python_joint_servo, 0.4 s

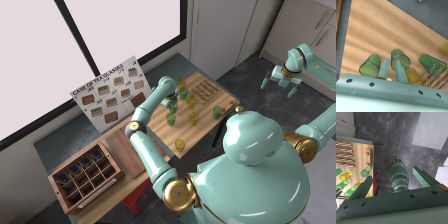R joints 142 78 -99 122 -123 147 -143, 341 -361 317, 1 0 -100, -74 -67 -1, 110. L joints 96 18 -92 72 120 -100 118, 581 84 101, 3 -6 -100, 56 -83 7, 18. Torso joints 301. Base. Camera -18 280 1066, 50 -15 -85, -35 -93 -5
right.servo_j([2.478, 1.355, -1.732, 2.123, -2.148, 2.563, -2.495])
right.gripper.move(0.110)
left.servo_j([1.677, 0.316, -1.599, 1.251, 2.088, -1.745, 2.065])
left.gripper.move(0.018)
torso.move(0.301)
base.move(0.000, 0.000, 0.000)

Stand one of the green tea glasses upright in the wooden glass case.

left.servo_j([1.646, 0.311, -1.602, 1.237, 2.049, -1.715, 2.044])
